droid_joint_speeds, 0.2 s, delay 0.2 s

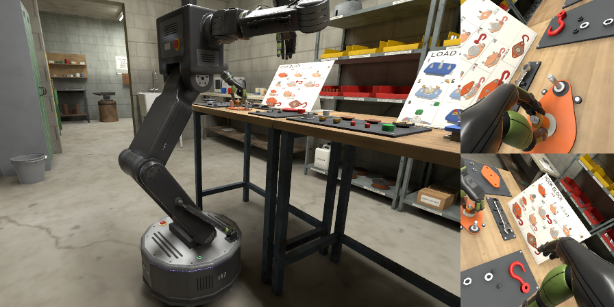R joints 84 76 -53 136 91 -82 35, 356 -231 1126, 0 0 -100, 89 45 0, 96, tips 15 -12 123, 21 106 124, 4 106 125, -13 107 122, -28 104 102. L joints 51 53 -67 123 55 -59 19, 404 111 899, 0 -1 -100, -66 75 -1, 17, tips 14 -29 124, 24 -61 126, 6 -62 125, -10 -43 56, -22 -41 51. Torso joints 444. Base. Camera -593 -1010 996, 62 74 -26, 77 -64 1

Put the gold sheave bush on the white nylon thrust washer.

[0.00, 0.00, 0.00, 0.00, 0.00, 0.00, 0.00, 0.00, 0.000, 0.000, 0.000, 0.000, 0.000, 0.000, 0.000, 0.000, 0.000, 0.000, 0.000, 0.000, 0.000, 0.000, 0.000, -0.02, 0.00, -0.01, -0.01, -0.02, 0.01, 0.00, 0.97, 0.000, 0.000, 0.000, 0.000, 0.000, 0.000, 0.000, 0.000, 0.000, 0.000, 0.000, 0.000, 0.000, 0.000, 0.000, 0.000, 0.000, 0.000, 0.00]
